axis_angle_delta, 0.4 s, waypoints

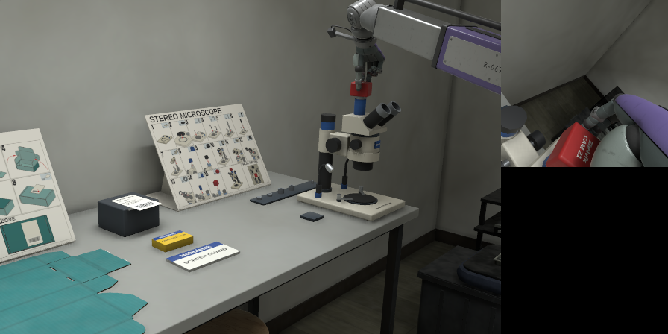R 656 -447 371, 1 0 -100, 10 -99 0, 48, tips 15 15 122, 24 78 123, 6 78 123, -8 30 72, -17 30 63. Base. Camera 62 1126 530, 51 -83 -24, -85 -53 3

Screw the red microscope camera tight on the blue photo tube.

position: 0.1 0.1 0.0; rotation: -0.01 0.02 -1.00 34.7; gripper: 5.2; thumb: 0.0 -0.1 0.0; index: 0.0 0.2 0.0; middle: 0.0 0.3 0.0; ring: 0.0 0.0 0.2; little: 0.0 0.0 0.3
base: 0.0 0.0 0.0
